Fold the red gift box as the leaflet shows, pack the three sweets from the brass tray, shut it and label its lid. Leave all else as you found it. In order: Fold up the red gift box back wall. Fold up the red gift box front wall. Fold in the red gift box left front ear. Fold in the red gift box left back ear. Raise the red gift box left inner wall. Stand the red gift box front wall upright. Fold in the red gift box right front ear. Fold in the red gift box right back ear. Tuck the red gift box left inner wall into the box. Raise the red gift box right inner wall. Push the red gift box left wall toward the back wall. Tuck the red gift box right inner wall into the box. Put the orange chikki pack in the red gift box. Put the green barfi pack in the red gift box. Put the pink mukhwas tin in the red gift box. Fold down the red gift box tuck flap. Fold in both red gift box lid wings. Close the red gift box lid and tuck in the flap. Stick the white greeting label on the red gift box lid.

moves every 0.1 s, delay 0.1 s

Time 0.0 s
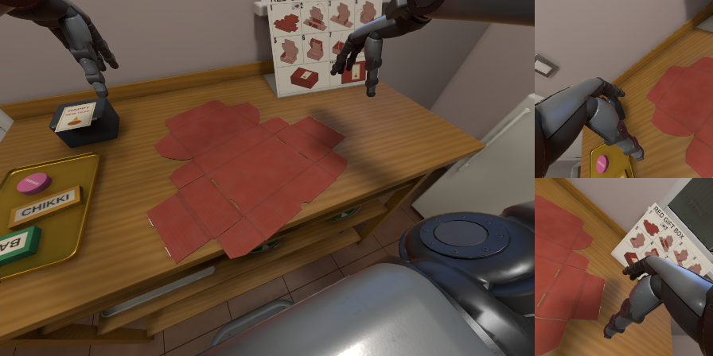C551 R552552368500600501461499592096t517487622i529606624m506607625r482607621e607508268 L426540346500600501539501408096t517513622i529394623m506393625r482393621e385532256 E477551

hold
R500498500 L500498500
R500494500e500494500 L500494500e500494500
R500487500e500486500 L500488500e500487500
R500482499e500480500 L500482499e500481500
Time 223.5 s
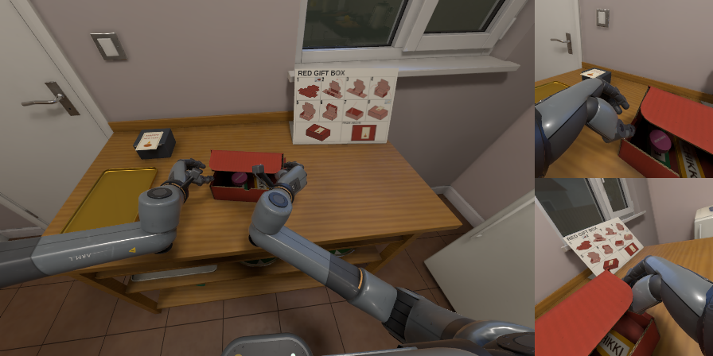C547 R513608362473550582593490536000t517541622i525558624m506555623r487553621e572618266 L452606355546568557564518426041t517482624i526424625m506424625r485424621e375556255 E496547

L480483487501515511500
L486482492500514512500
L496481501500512514500
L505480509501510515500
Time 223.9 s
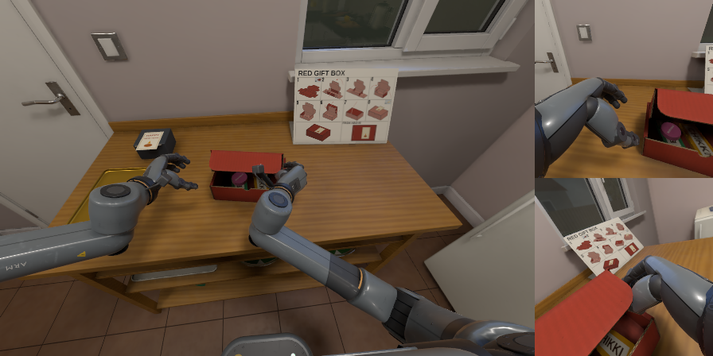C547 R513608362473550582593490537000t517541622i525558624m506555623r487553621e572618266 L444599349544576547542528414066t517495624i527412625m506412625r484412621e373542246 E496547

L509480512501509516500
L509480512501509516500
L509480512501509516500
L509480512501509516500
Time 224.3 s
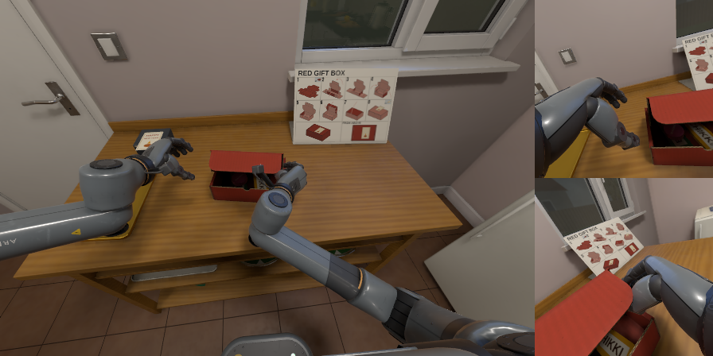C547 R513608362473550582593490537000t517541622i525558624m506555623r487553621e572618266 L447590354531585543521538410067t517496624i527412625m506412625r484411621e374541250 E496547

L512481512500509515500
L514482512499509515500
Rt503530484m500490495 L522488511494508513500e510495530
L532496509488505510500e516495542
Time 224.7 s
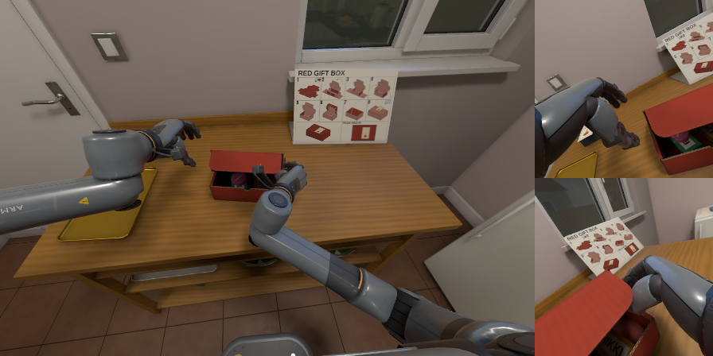C547 R513608362473550582593490537000t517541622i525558624m506555623r487553621e572618266 L453582359517591538500539408067t517496624i527412625m506412625r484411621e377539260 E496547

L538502507485503508500e521496547
L539505506483503507500
L539505505483502506500
L538505505483502506500
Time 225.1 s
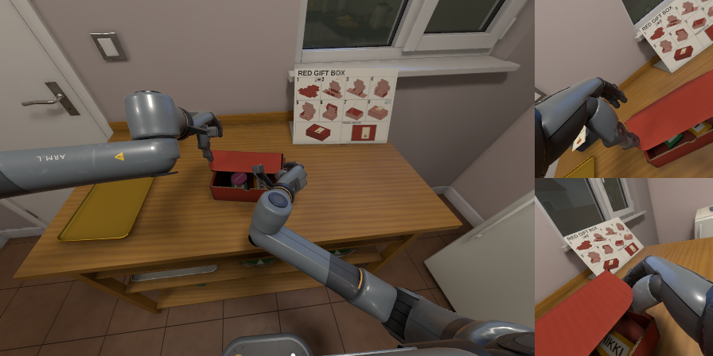C547 R513608362473550582593490537000t516541622i525558624m506555623r487553621e572618266 L469584361507599515491516402067t517495624i527412625m506412625r484411621e389537281 E496547

L532505504486502505500
L524503503490501504500
L513501502494500502500
L504500501
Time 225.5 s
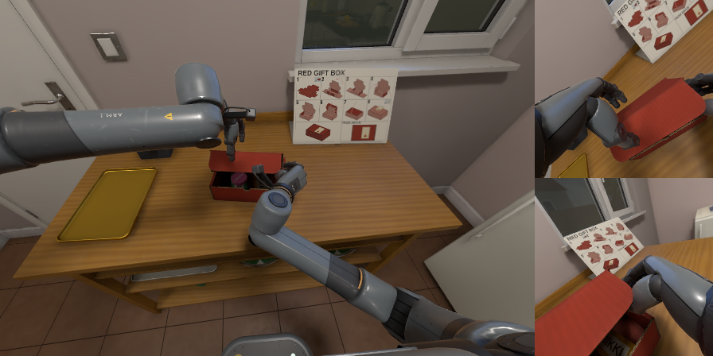C547 R513608362473550582593490537000t516541622i525558624m506555623r487553621e571618266 L481585362500600496489496401067t517495624i527412625m506412625r484411621e400536292 E496547

hold
hold
L504508503499499500500i500502500m500502500r500502500
L508515505497498500500t500494500i500505500m500505500r500505500
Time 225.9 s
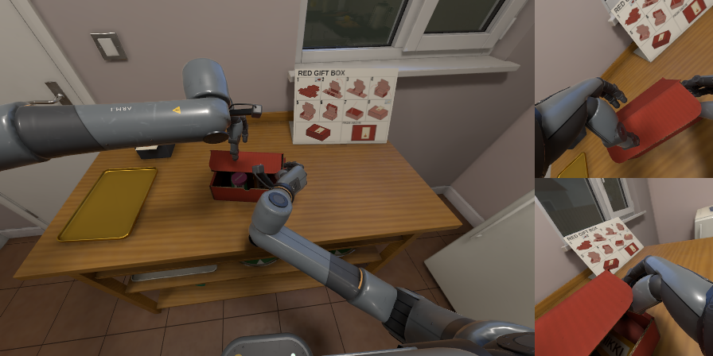C547 R513608362473550582593490537000t516541622i525558624m506555623r487553621e572618266 L482586362500600495489495401067t517495624i527412625m506412625r484411621e401537293 E496547

L508515505496498501500t500491500
L506511503496498501500t500497500i500505500m500505500r500505500e509500507
L503507501496499500500t500497500i500505500m500504500r500505500
Rt502523489i499484493m500492496 L500504499497500500500t500501500i500501500m500501500
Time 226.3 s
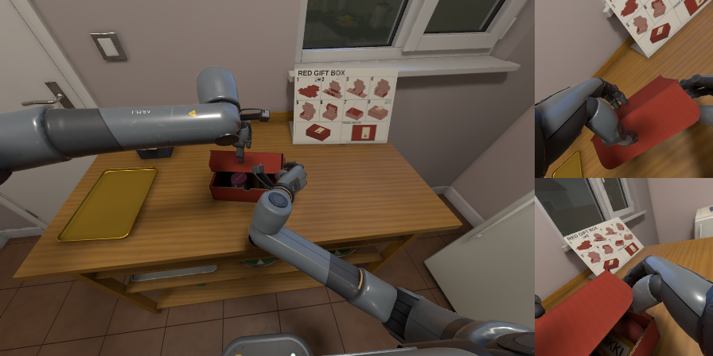C547 R513608362473550582593491537000t516541622i525558624m506555623r487553621e572618266 L485592363499599489492489401055t517489624i527418625m506418625r484417621e405538296 E496547

Rt501508497i500494498m500497499 L499503499497500500500t500490499i500505500m500502500r500502500
Rt500499500i500501500m500501500r500501500 L500503499497500500500t500499500i500501500
Rt500499500i500501500m500502500r500502500 Lt500496500i500504500m500503500
Rt500499500i500502500m500503500r500503500 L500501500499500500500t500501500i500499500m500501500
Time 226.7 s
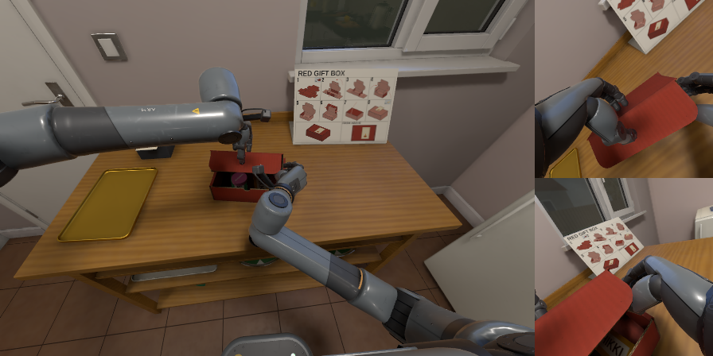C547 R513608362473550582592490537002t517539622i525560624m506555623r487554621e572618266 L485593363499599484492484402048t517485624i526421625m506420625r484420621e405538297 E496547

Rt499498500i500502500m500503500r500503500 Lt500501500
R500501500499500499500t499493500i501506500m500506500r499507500
R501500495497497498500t499488500i501508500m500508501r499508499
R502499489495494496500t500487500i500505500m500507501r499509500
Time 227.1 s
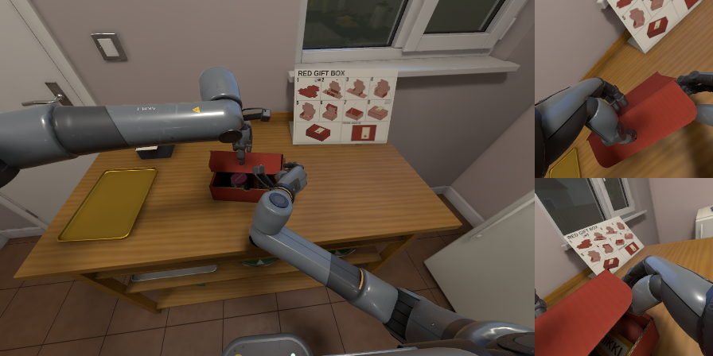C547 R513609361472552581592490538011t517534622i525564624m506560623r486559621e573618265 L485593363499599484492484402049t517486624i527420625m506420625r484420621e405538297 E496547

R504498483493492493500t500493501i500501500m500505501r499507500
R506498479491489492500t500496501i500501500m500505501r499506500
R512496481491487493500t500493501i501507501m500509501r499509500
R519494484492485495500t500489500i501513500m500513500r499512500e534491487
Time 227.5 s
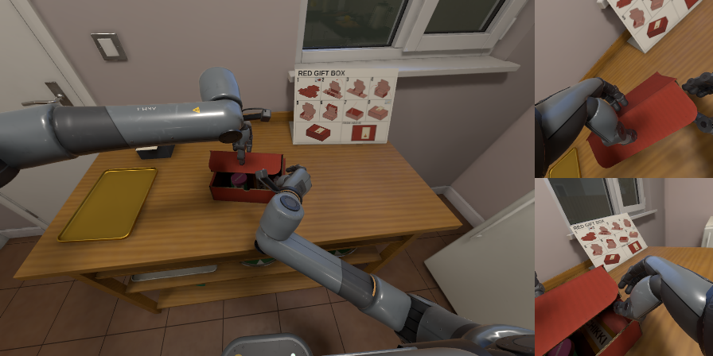C547 R515609353467564569584487552028t516524623i525568624m506568624r485568621e581617261 L485593363499599484492484402049t516486624i527420625m506420625r484420621e405538297 E496547

R526493487493484496500t500484500i502516500m500516500r499514500e541486484
R529492490493484497500t500483500i502517500m500517500r499516500e542482481
R526492495494483497500t500482500i502517500m500518500r498518500e538479483
R520493500496483496500t500485500i501513500m500515500r499516500e534478488 Lt501500500
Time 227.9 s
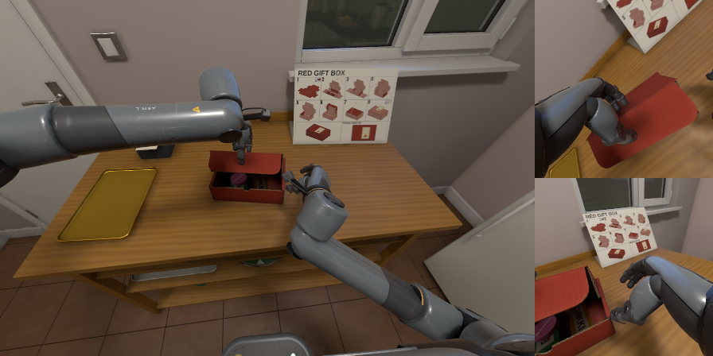C547 R526606347456573552568489573066t516506624i527588625m506588625r484587621e598610253 L485593363499599484492484402049t517486624i527420625m506420625r484420621e405538297 E496547

R513495507498484495500i501509500e527478498 Lm500500499
R508496513498484493500e521480506
R507497515499484493500e518479509
R506497515499484493500 Lm500500501
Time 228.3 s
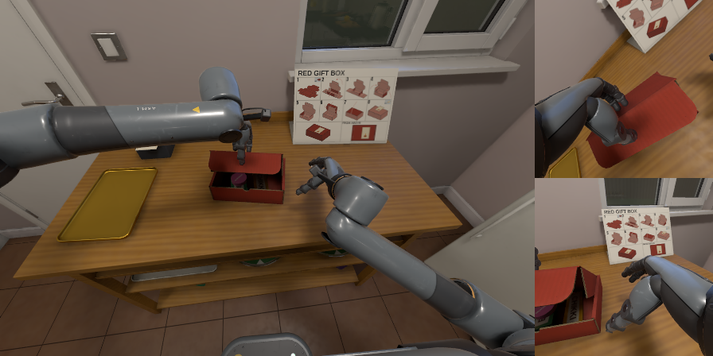C547 R531604351451579537546487588090t516494624i528600625m506600625r483600621e608600254 L485593362499599484492484402049t517486624i527420625m506420624r484420621e405538297 E496547

R506496515499484493500 Lm500500501
R505496515500483493500
R505497515500483493500
R506497516499484493500
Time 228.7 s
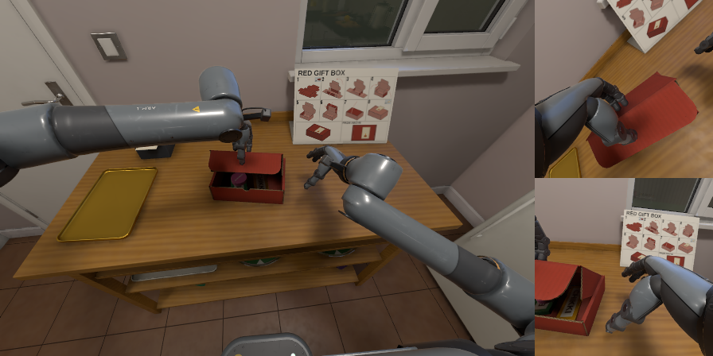C547 R534603357452585524521484597090t516494624i528600625m506600625r483600621e615590260 L485593363499599484492484402050t517487624i527420625m506420625r484420621e405538297 E496547

R505496516499484493500
R505497515499484493500
R505497514499484493500
R505496515500484493500 Lt499500500
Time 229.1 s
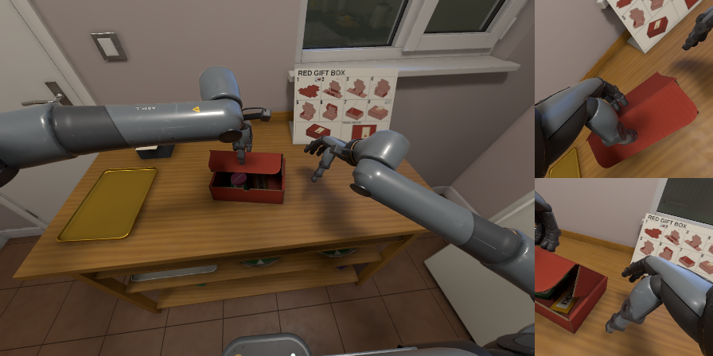C547 R536601363458590511494485599090t516494624i528600625m506600625r483600621e618579267 L485593363499599484492484402050t517487624i527420625m506420625r484420621e405538297 E496547

R505497515500484493500
R505497515499484493500
R505497515499484493500
R504497515500483493500
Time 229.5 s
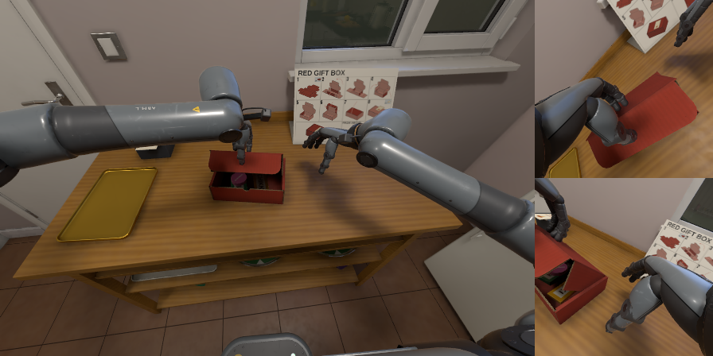C547 R539600370467594500469488594090t516494624i528600625m506600625r483600621e616572275 L485593363499599484492484402050t516487624i527420625m506420625r484420621e405538297 E496547

R500498515500483493500
R494499515501483493500
R487500516502483494500 Lm500501499
R481502517503483495500 Lt501500500
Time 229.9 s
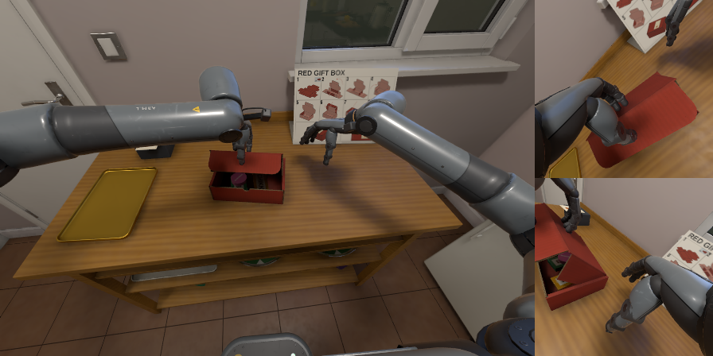C547 R538599376477597494444493583090t516494624i528600625m506600625r483600621e610571286 L485593363499599484492484402050t516487624i527420625m506420625r484420621e405538297 E496547

R478503518503483496500
R477503518503483496500
R477502517503483496500
R477503517504483496500 Lt500499500
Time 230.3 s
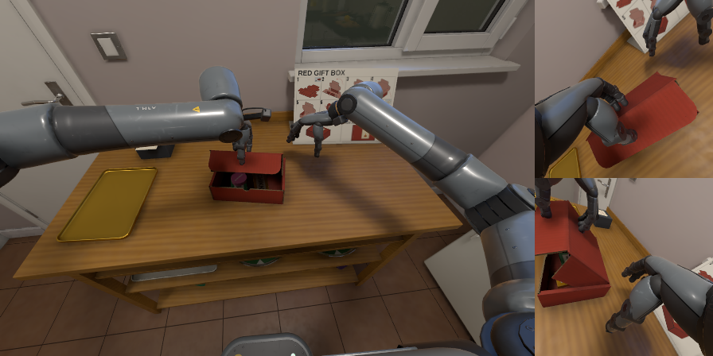C547 R529601384486599492424494565090t516494624i528600625m506600625r483600621e597571298 L485593362499599484492484402049t517487624i527420625m506420624r484420621e405538297 E496547

R477503517504483496500 Lm500500501
R477503517503483496500
R478502518503483496500
R478503517504484496500
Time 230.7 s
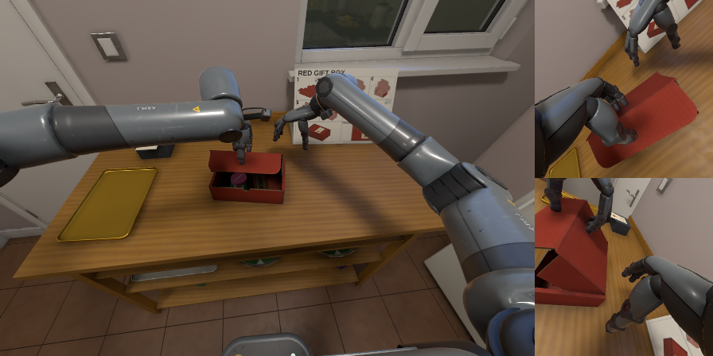C547 R519602392493600494409497542090t516494624i528600625m506600625r483600621e581567309 L485593363499599484492484402049t517486624i527420625m506420625r484420621e405538297 E496547

R482502514503487497500
R488502509502491497500
R494501505502495498500
R499500501
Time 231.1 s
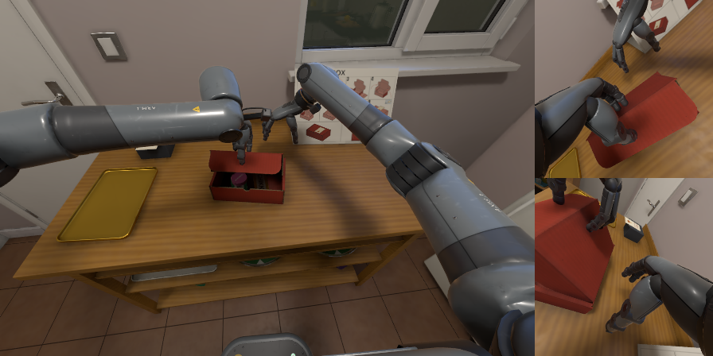C547 R512603397499600496403500525090t516494624i528600625m506600625r483600621e569563313 L485593362499599484492484402049t517486624i527420625m506420625r484420621e405538297 E496547

hold
hold
hold
hold
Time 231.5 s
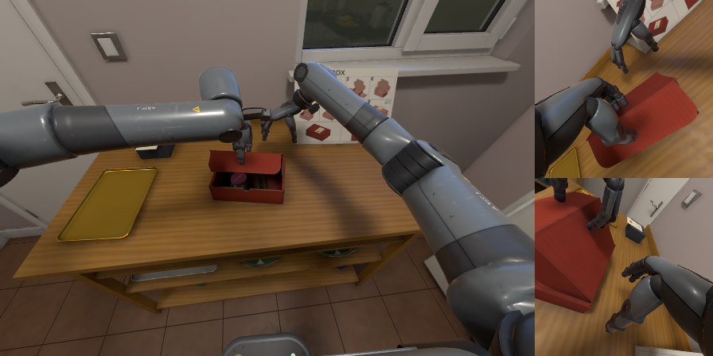C547 R512603397499600497403500525090t516494624i528600625m506600625r483600621e569563313 L485593363499599484492484402049t517486624i527420625m506420625r484420621e405538297 E496547

R491507499
R482516499
R472526498
R466531497 Lm500501499
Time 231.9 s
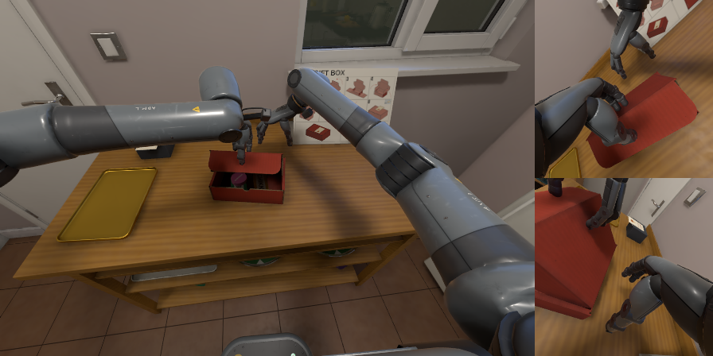C547 R505610397499600497403500525090t516494624i528600625m506600625r483600621e564566314 L485593363499599484492484402049t517486624i527420625m506420625r484420621e405538297 E496547

R468530496
R476525495e485506500
R487520493 Lt499500499
R496514493
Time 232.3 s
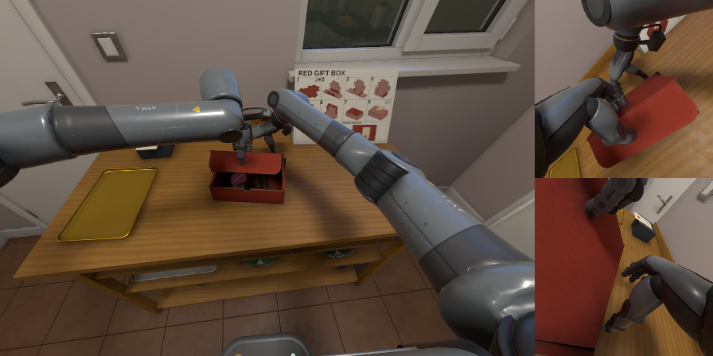C547 R495621395500600497403500525090t516494624i528600625m506600625r483600621e558570313 L485593362499599484492484402049t517486624i527420625m506420624r484420621e405538297 E496547

R500508495
hold
Rt501500500 Lt500500501m500500501
Lt501500501
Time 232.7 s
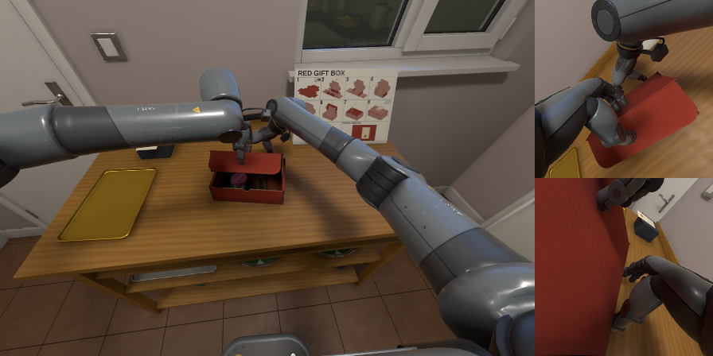C547 R494624393500600497403500525090t516494624i528600625m506600625r483600621e559571313 L485593363499599484492484402050t516487623i527420625m506420624r484420621e405538297 E496547

Lt501499501i500502500m500499501r500502500
L500501499502500500500t501492500i500504500m500502500r501506500
L499501499505500500500
L499502499506500500500m500503499r500504500
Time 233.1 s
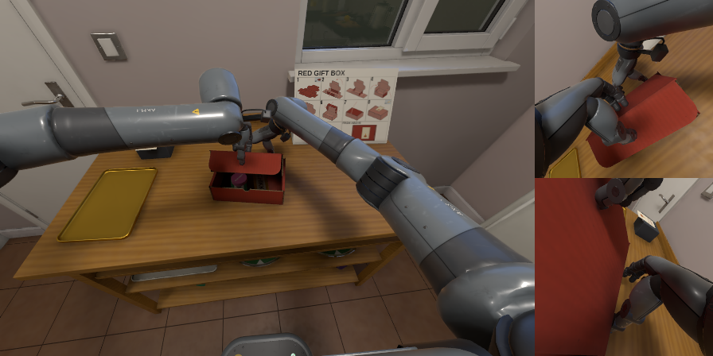C547 R494624393499600497403500525090t517494624i528600625m506600625r483600621e559571313 L485593362499599487492487401046t517484624i526422625m506420625r485425621e404539296 E496547

Rt501499500 L499502499506500499500t500494499i500504499m500504499r500503500
L499502499506500499500
L500502498506500500500t500494499i500504500r500501500
L500503498505500500500r500501500
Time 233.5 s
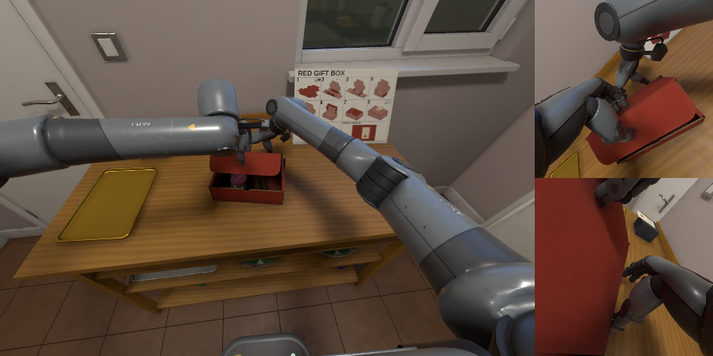C547 R494623393499600497403500525091t517493623i528600625m506600625r483600621e559571313 L484594362499600497492497400042t517482623i526424624m506423624r485427621e402540294 E496547

Rt500501500 L500503499505500499500i500504500m500503500
L500503499505500499500t500494499
L499504498505500500500r500501500
Rt499500500 L499504498505500500500r500501500
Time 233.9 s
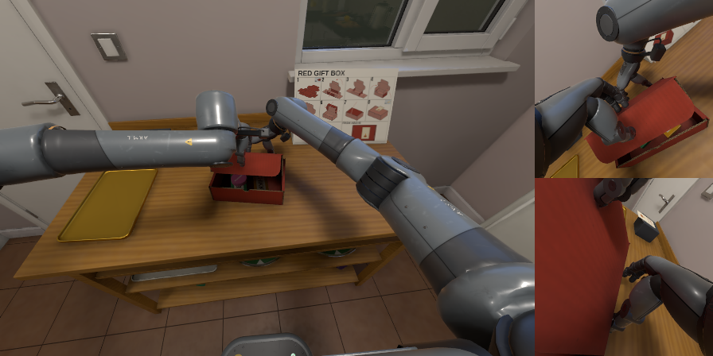C547 R494623393499600497403500525090t517494624i528600625m506600625r483600621e559571313 L484595362500600505492505400040t517481623i526425625m506424624r485427621e400542293 E496547

L500504499505500500500
L500504499505499499500m500502500r500501500
L499504499505500499500t501497500
L499504499505500500500t501498500i500502500m500501500
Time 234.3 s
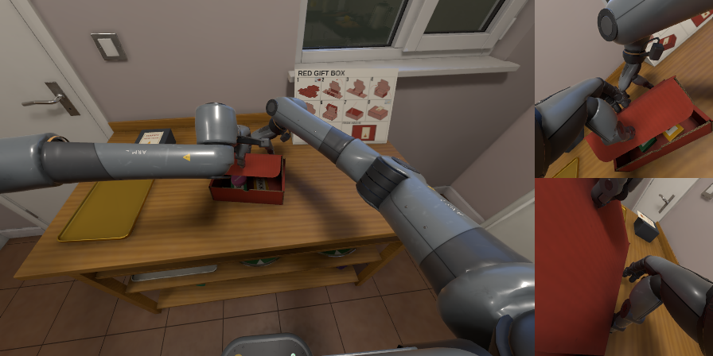C547 R494623394499600497403500525090t516494624i528600625m506600625r483600621e559571313 L484595362501599513492513401038t517480623i526426625m506425624r485428621e398544292 E496547

L500504499505500500500t501499500i500501500e497501498
L500504499505500500500t500499500
L500503500505500500500t500498500i500501500r500501500
L500504500505500500500t500495500i500503500m500501500
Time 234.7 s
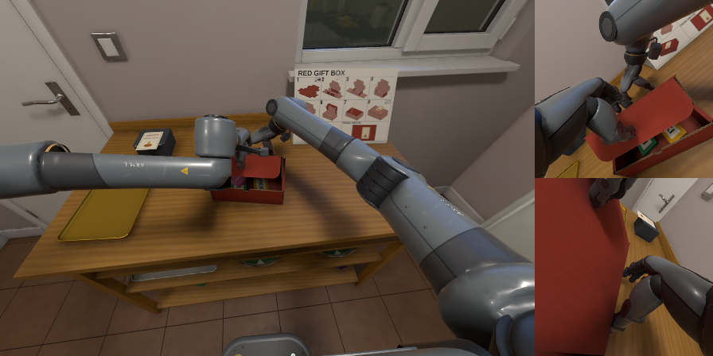C547 R494623394499600497403500525090t516494624i528600625m506600625r483600621e559571313 L484596362501598521492521403038t517480623i526426625m506425624r485428621e398544292 E496547

L500503500505500499500
L499503500504500499500t501495500i500504500m500502500r500501500
L499504500504500500500t501495499i500504499
L500504500504500500500i500504499m500503499
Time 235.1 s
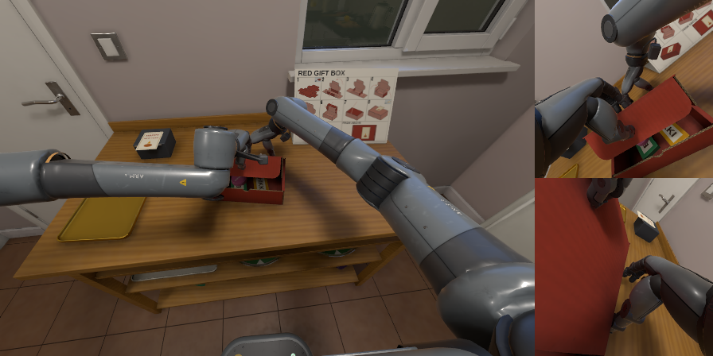C547 R494623394499600497403500525090t516494624i528600625m506600625r483600621e559571313 L484597361502596528492528404034t517478623i526428625m506427624r485429621e396547291 E496547

L500504500504500500500t500495499r500501500
L499504500505500500500m500502500
L500504500505500499500r500501500
L500503501504500499500r500501500
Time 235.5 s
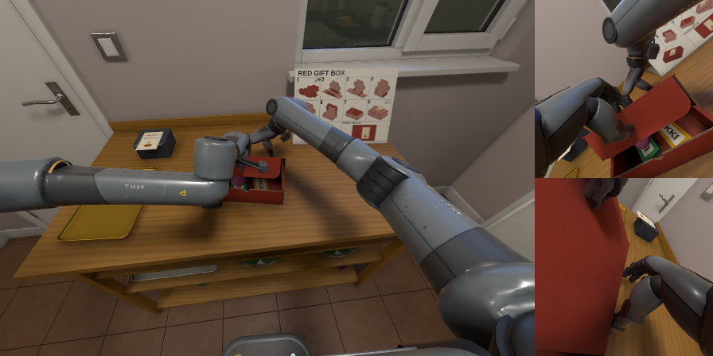C547 R494623394499600497403500525090t516494624i528600625m506600625r483600621e559571313 L484597361503594535493535407032t517477623i526429624m506428624r485430621e396549290 E496547

L499504501504500500500i500503500
Rt501500500 L500504501504500500500t501497500i500502500r500501500
L500504500504500500500t500498500i500501500
L500504500505500500500t500499500m500499500
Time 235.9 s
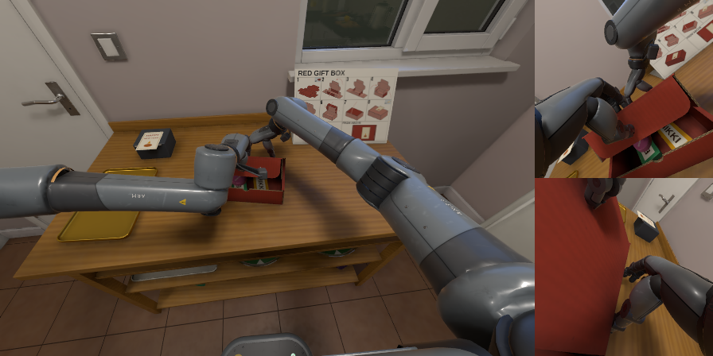C547 R494623394499600497403500525090t516494624i528600625m506600625r483600621e559571313 L484598361503591541492541409031t517477623i526429624m506428624r485430621e395551290 E496547

L500504500505499499500m500499500
L499504501504499499500t501496500i500503500m500501500r500501500
Rt501499500 L500504501503500500500
L500504501504500500500t501497500
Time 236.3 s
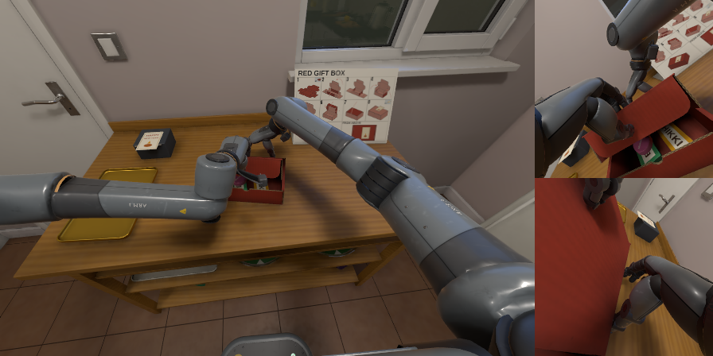C547 R494623394499600497403500525090t516494623i528600625m506600625r483600621e559571313 L484599361504588546493547412030t517476623i526430625m506429624r485431621e395554289 E496547

L500504501504500500500r500502500
L500503501504500500500
L500504501504500500500e500502500
L500504501503500500500
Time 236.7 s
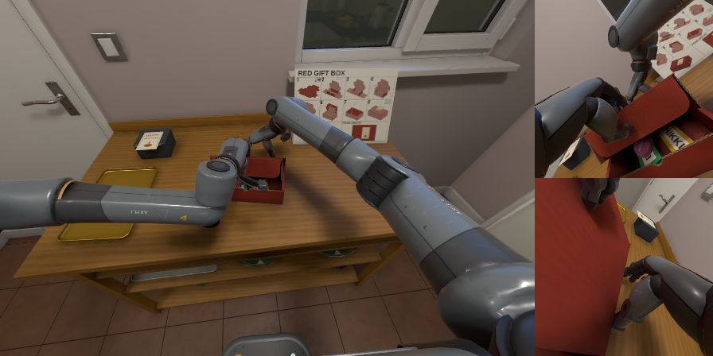C547 R494623394499600497403500525091t516493623i528600625m506600625r483600621e559571313 L484599361504585552493552415029t517475623i526431625m506429624r486432621e395555289 E496547

Rt502501501 L500503501503500500500r500502499
L500504501504500499500
L500504501504500499500
L500504502504500500500r500501500
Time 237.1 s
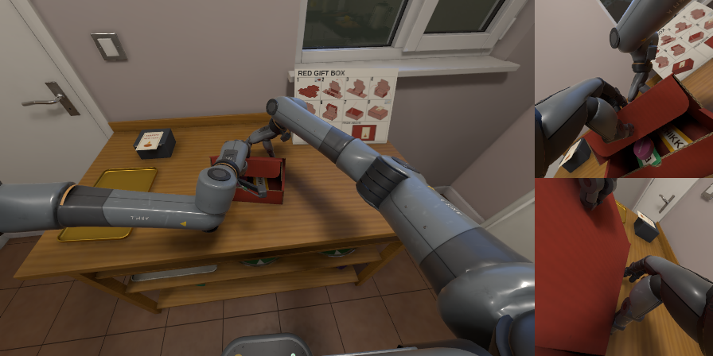C547 R494623394499600497403500525091t516492623i528600625m506600625r483600621e559571313 L484600361505582556494557418028t516475623i526431625m506429624r486432620e395557288 E496547

Rt502502501 L500504502504500500500
L500504501504500500500
L500505501504499500500
Rt503503501 L499506501504499500500t501500500
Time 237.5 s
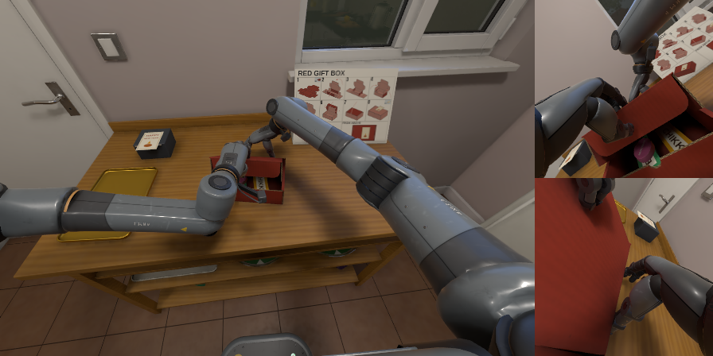C547 R494623394499600497403500525091t516493624i528600625m506600625r483600621e559571313 L484601361505579561494562422027t517474623i525431625m506429624r486432621e395559288 E496547

L499508500505500500500t500501500m500501500
L500509499505500499500t500501500
L500509498505500499500
L499509498505500500500
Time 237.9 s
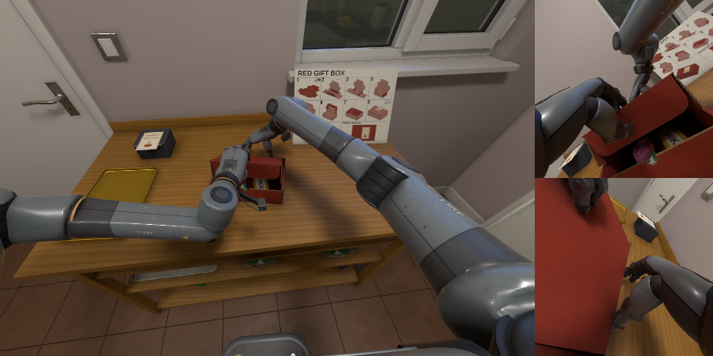C547 R495623394499600497403500524090t517493624i528600625m506600625r483600621e559571313 L484603360506574567494567426027t516475622i525432625m506430624r486433621e395562288 E496547

L499510499505500500500t500499500
L500509499506500500500e503507501
L499509498505500500500t501502500i500497500m500498500r500497500e503506501
Rt503503500 L499510498503500500500t501503501i500496500m500497500e503507500
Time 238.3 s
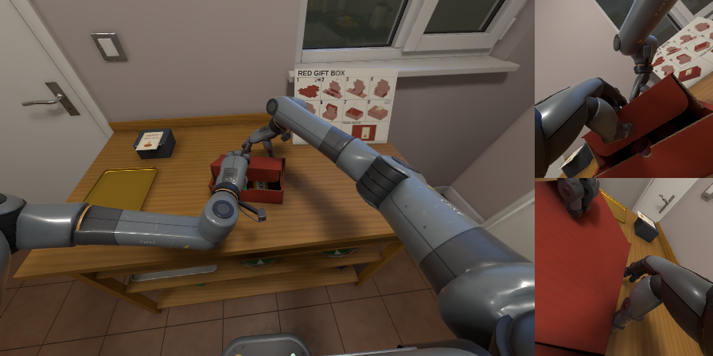C547 R494623394499600497403500524090t517493624i528600625m506600625r483600621e559571313 L484606358506568573494573432028t516475622i526431625m506430624r486432621e395565287 E496547

L500511497r500497500e503507500
L500511496499500500500t501503501i500499500m500499500r500499500e501505499
Rt502500500 L499510496498500500500e500503499
Rt502499500 L499506498t501502500i500501500
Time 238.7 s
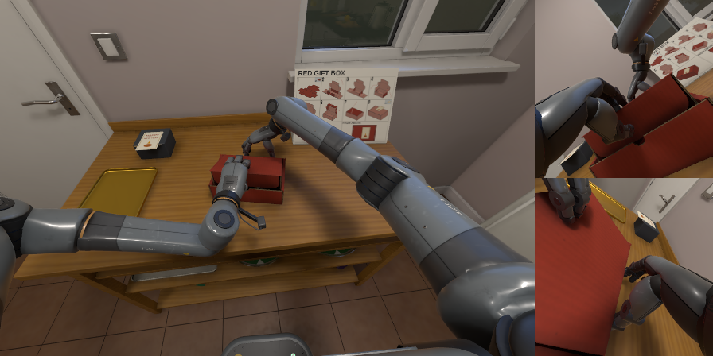C547 R494623394499600497403500524088t517496624i528600625m506600625r483600621e559571313 L484610356506569572494573431033t516478623i526428625m506427624r485429621e396567287 E496547

L500502500499499500500r500501500
Rt502499500 L500501501
L500501501500500500500i500502500
Rt501499500 Lt501499500
Lt501501500i500499500m500498500r500498500
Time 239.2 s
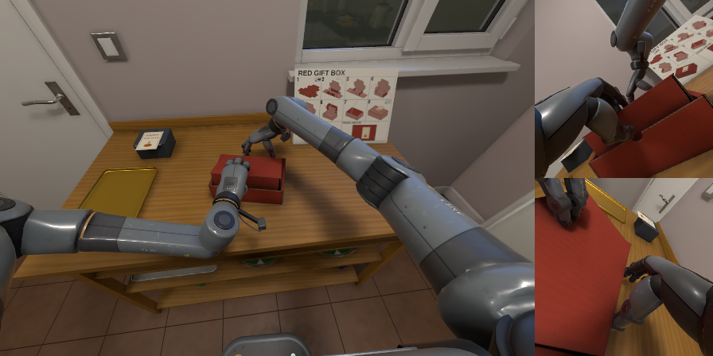C547 R494623394499600497403500525089t517494623i528600625m506600625r483600621e559571313 L484610356506569572495572431035t516479623i526428625m506427624r485430621e396567287 E496547

Rt501499500 L500500501499500500500t501509501i501491500m500492500r499490500
L499500501498500500500t501515501i501484500m500488500r499487500
L499500500497500500500t502517500i501488500r499489500
L500501499497500500500t501515500i500495500
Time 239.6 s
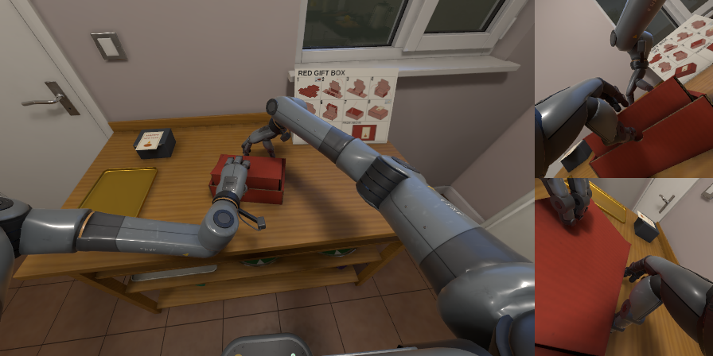C547 R494623393499600497403500525090t517493623i528600625m506600625r483600621e559571313 L483610356506571570495571429051t517485624i527417625m506418624r484419621e395566286 E496547

L500502499497501500500t500514499r500497500
L500502499496501501500t500514499
L500503499496500501500t500514499
Rt499500501 L500503499497500500500
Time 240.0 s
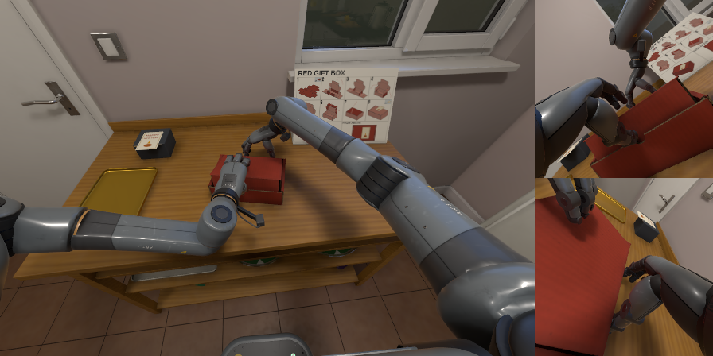C547 R494623393499600497403500525090t518493623i528600625m506600625r483600621e559571313 L483609356505574567493567426058t518490623i527415625m506415624r484415621e394565286 E496547

L499503499497500500500t499513499
R500499501 L499503499497501500500t499513499
R502490502 L500503499496501500500t499513499
R504479503 L499503499496500500500
